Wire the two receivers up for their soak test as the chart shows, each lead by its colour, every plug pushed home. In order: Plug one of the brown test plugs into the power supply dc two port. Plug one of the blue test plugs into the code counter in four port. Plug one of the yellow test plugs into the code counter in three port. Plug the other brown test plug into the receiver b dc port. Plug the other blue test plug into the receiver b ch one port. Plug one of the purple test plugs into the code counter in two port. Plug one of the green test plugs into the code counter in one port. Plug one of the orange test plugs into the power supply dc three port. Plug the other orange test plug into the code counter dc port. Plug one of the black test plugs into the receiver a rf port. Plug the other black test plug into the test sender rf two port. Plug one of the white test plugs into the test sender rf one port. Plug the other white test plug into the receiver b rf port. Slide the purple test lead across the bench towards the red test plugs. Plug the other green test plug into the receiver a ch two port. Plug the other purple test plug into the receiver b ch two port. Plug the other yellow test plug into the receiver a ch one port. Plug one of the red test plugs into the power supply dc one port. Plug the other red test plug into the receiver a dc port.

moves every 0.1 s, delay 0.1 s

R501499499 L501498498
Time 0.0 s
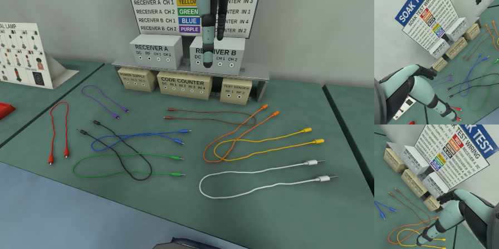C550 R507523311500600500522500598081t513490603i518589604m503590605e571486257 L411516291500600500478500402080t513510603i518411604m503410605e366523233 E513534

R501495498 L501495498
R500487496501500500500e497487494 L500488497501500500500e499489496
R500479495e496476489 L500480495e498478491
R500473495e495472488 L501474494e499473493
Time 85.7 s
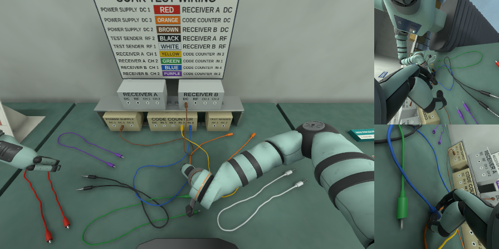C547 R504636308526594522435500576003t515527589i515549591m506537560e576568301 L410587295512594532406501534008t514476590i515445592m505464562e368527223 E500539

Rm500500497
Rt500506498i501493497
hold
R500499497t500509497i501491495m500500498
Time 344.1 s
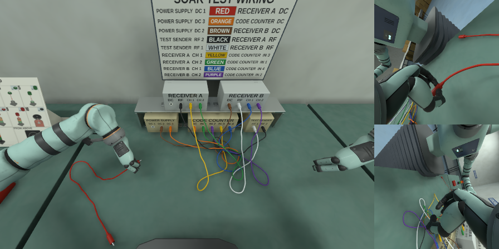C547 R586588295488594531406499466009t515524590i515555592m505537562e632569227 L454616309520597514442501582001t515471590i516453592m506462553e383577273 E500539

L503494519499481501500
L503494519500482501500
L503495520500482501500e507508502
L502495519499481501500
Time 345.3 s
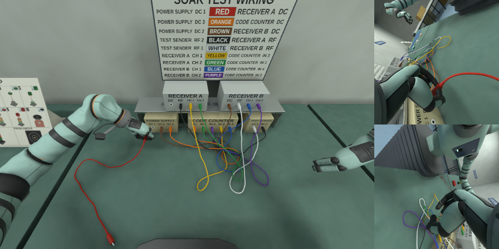C547 R586588296488594531406499466009t515524590i515555592m505537562e632569227 L457614337502598517400501510001t515471590i516453592m506462553e391585277 E500539

L500528522500495500500
L500530523
L500525522
L500514519
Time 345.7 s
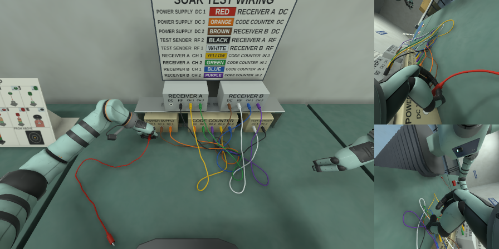C547 R586588296488594531406499466009t515524590i515555592m505537562e632569227 L457627348501599516400501500001t515471590i516453592m506462553e398589280 E500539

L500505514
L500500508
L499499503
L499499500501499501500
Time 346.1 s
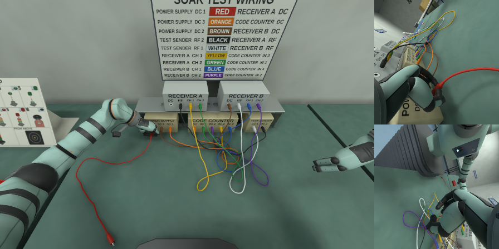C547 R586588295488594531406499466009t515524590i515555592m505537562e632569227 L458630353501599516400501500001t515471590i516453592m506462553e402589283 E500539

hold
hold
L499497503497500499500
L499496507493500499500
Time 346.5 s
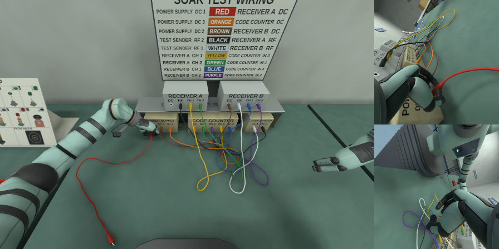C547 R586588295488594531406499466009t515524590i515555592m505537562e632569227 L457630354500599516400500500001t515471590i516453592m506462553e402589284 E500539

L500497508494500500500
L500498508497500500500
L499498506
L499498504
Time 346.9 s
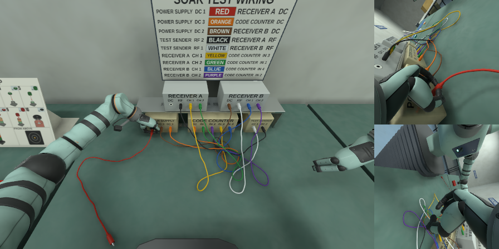C547 R586588295488594531406499466009t515524590i515555592m505537562e632569227 L457629357501600509400501500001t515471590i516453592m506462553e407585288 E500539

L499498503501499500500
L499498502502498500500
L499498502503498500500
L499498502502498500500
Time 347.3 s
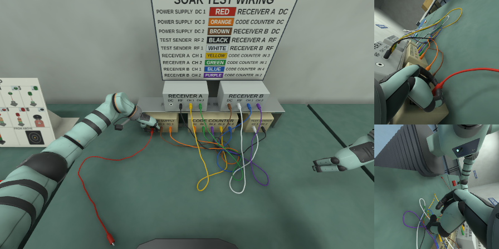C547 R586588295488594531406499466009t515524590i515555592m505537562e632569227 L457629359501599511400501498001t515471590i516453592m506462553e408585289 E500539

hold
hold
hold
L499498502500502501500
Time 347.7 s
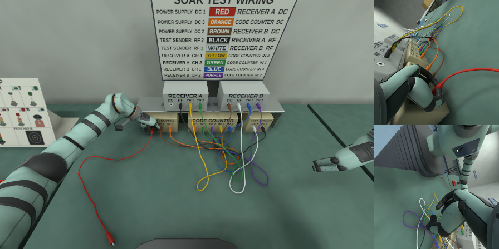C547 R586588296488594531406499466009t515524590i515555592m505537562e632569227 L457629359500599511400501497001t515471590i516453592m506462553e408585289 E500539

L498498503500504501500
L498498504500504500500
L498499505500503500500
L498498506501503500500
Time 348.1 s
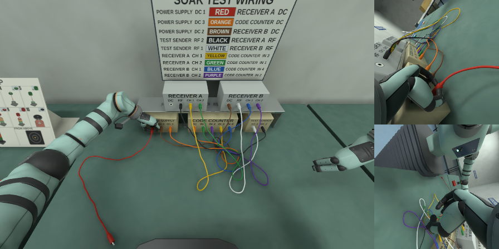C547 R586588296488594531406499466009t515524590i515555592m505537562e632569228 L457629360500599511400500502001t516471590i516453592m506462553e409584291 E500539

L498498506501503500500t502481489i504520485
L498499506500503500500
L498499506
L498498506500501501500
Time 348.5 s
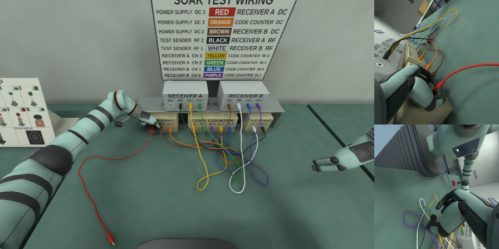C547 R586588296488594531406499466009t515524590i515555592m505537562e632569228 L457629362501599511400500506001t517471590i516453592m506462553e411582293 E500539

L498499506t500481488
L498499507
hold
hold
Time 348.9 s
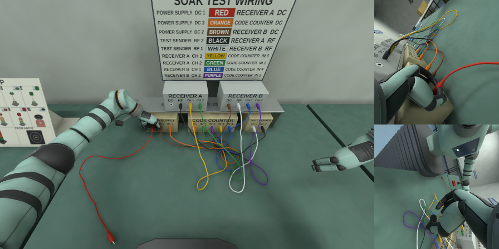C547 R586588296488594532406499466009t515524590i515555592m505537562e632570229 L457629363500599511400499507001t518471590i516453592m506462553e413581295 E500539

L498499503t499485491i503516489
L498498499t500495497i501506497
L498494491t500501500i500499500
L498487482t501501500
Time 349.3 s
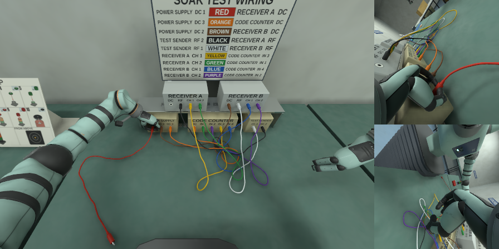C547 R586588296488594531406499466009t515524590i515555592m505537562e632569228 L457629361500599512400499507002t518472590i516452592m506462553e411582293 E500539

L498472475t501502500i500498500e478502488
L498459474500501499500t500503500i499496500m500500501
L498462477500504499500t498504500i499494499m500501504
L498471480500507499500t497502500i499495499m500500505
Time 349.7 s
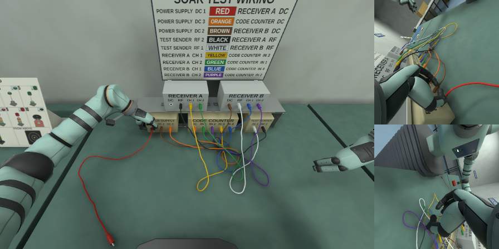C547 R586588295488594531406499466009t515524590i515555592m505537562e632569227 L457616352500599512400499508006t518474590i515449592m506462553e402582288 E500539

L497480480500511499500m500500505
L496486479500515500500m500500505
L495491477501518500500
L494494474501519499500t499500500m500501503
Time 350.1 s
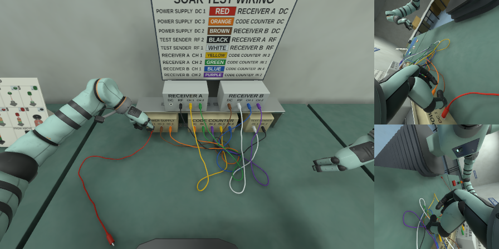C547 R586588295488594531406499466009t515524590i515555592m505537562e632569227 L456609344502599513403499523009t516476590i515445591m506463559e396577285 E500539

L494497473501518499500
L494500473501518499500
L494502473501519499500
L494503474501519498500
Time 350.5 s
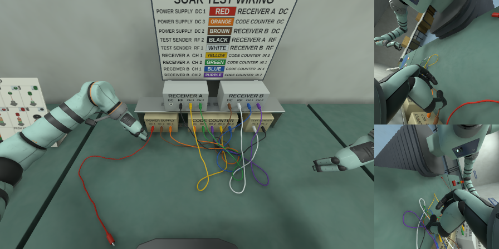C547 R586588295488594531406499466009t515524590i515555592m505537562e632569227 L454608332508599515414499552008t515476590i515445591m506464562e391575282 E500539

L494503474501519498500
L493502474501519499500
L493502473500519499500
L494503473500518499500
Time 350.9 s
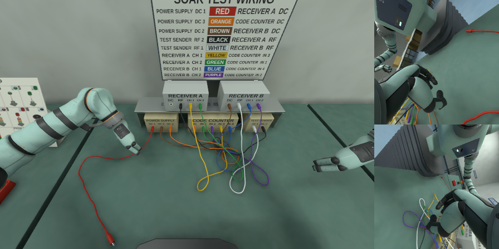C547 R586588295488594531406499466009t515524590i515555592m505537562e632569227 L452610322514598514430499572008t515476590i515445591m506464562e386573279 E500539

L494503474501518498500
L494503474501519498500
L494502474500519499500
L494502474500518499500e496497496
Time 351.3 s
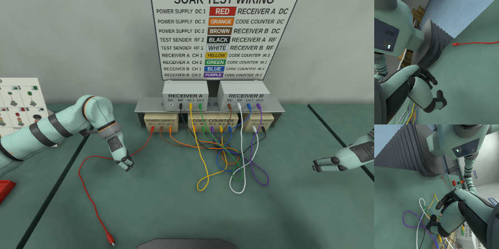C547 R586588295488594531406499466009t515524590i515555592m505537562e632569227 L449612309520597511456499590008t515476590i515445591m506464562e383571276 E500539

L494503475500518498500
L494503475500518498500
L494502474500518498500
L494502474500518498500
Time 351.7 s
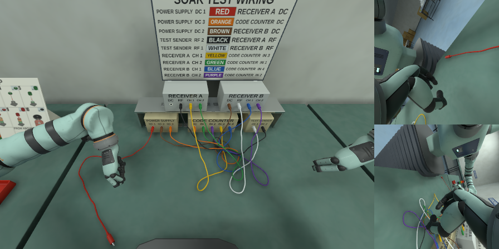C547 R586588296488594531406499466009t515524590i515555592m505537562e632569227 L447613298525597505483499599008t515476590i515445591m506464562e380569273 E500539

L494503475499518499500
L494503475499518499500
L494502475500518498500
L495502475500518498500
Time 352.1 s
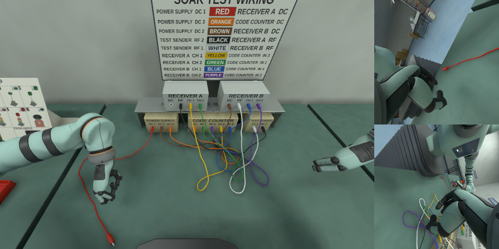C547 R586588296488594531406499466009t515524590i515555592m505537562e632569227 L444615286528596497511499599008t515476590i515445591m506464562e378566272 E500539

L495502475499518499500
L494502475499519499500
L494503475499518498500
L495504475499518498500
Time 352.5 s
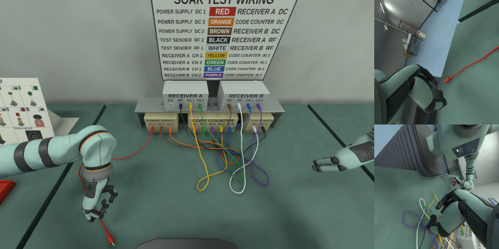C547 R586588296488594531406499466009t515524590i515555592m505537562e632569227 L442616276528595490536499593008t515476590i515445591m506464562e377564271 E500539

L495505476499518499500
L495506477498517499500
L496507480498516499500
L497509484499513499500
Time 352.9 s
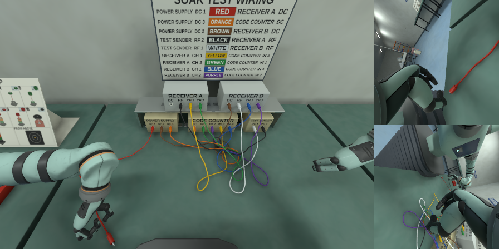C547 R586588296488594531406499466009t515524590i515555592m505537562e632569227 L440619266527594480560500580008t515476590i515445591m506464562e377563272 E500539

L498512490500508499500
L499514495500505500500
L499510498
L499504499
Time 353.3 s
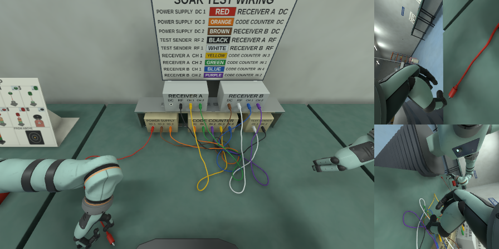C547 R586588296488594531406499466009t515524590i515555592m505537562e632569227 L439625261524594476571500570008t515476590i515445591m506464562e379566273 E500539

hold
hold
L501509499t499503500i499497500
L503518498t499504500
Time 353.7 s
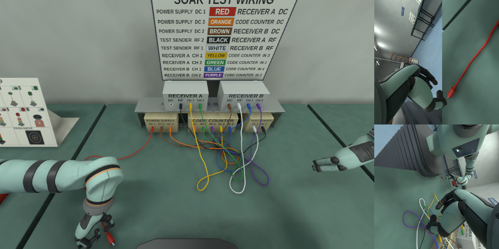C547 R586588296488594531406499466009t515524590i515555592m505537562e632569227 L439627261524594476571500570008t515476590i515445591m506464562e379567273 E500539

L502519498
L501517499
L500513499i500499500
L500510499
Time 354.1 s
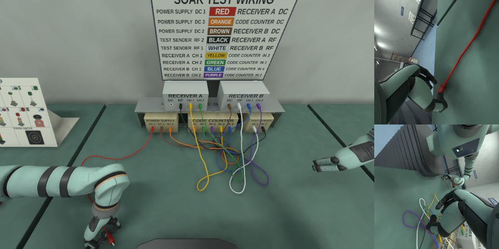C547 R586588296488594531406499466009t515524590i515555592m505537562e632569227 L440635260524594475571500570014t514479590i514442591m506464562e381572273 E500539

L500507499
L500505499500499500500
hold
L499501499
